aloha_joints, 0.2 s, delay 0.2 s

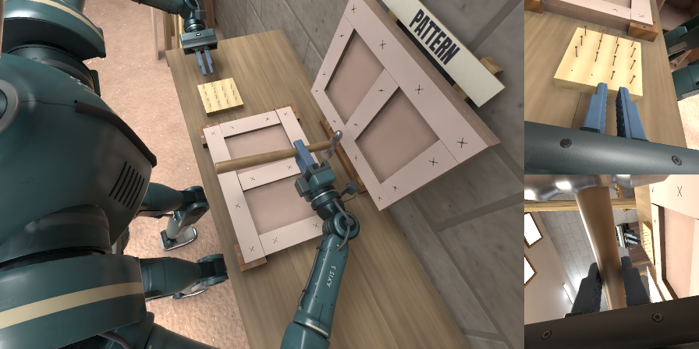R joints 52 38 -70 87 -23 47 -9, 468 -1 128, -4 100 0, 0 0 -100, 23. L joints 59 85 -91 78 -23 82 -122, 338 408 45, 0 -88 -47, -100 0 0, 13. Torso joints 350. Base. Camera 253 -263 646, 19 39 -90, 94 -34 5
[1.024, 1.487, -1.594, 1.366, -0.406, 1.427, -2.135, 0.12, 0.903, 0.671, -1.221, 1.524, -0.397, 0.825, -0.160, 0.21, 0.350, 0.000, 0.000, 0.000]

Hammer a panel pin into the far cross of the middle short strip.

[0.993, 1.472, -1.597, 1.446, -0.376, 1.347, -2.129, 0.12, 0.903, 0.672, -1.220, 1.527, -0.398, 0.823, -0.164, 0.00, 0.350, 0.000, 0.000, 0.000]
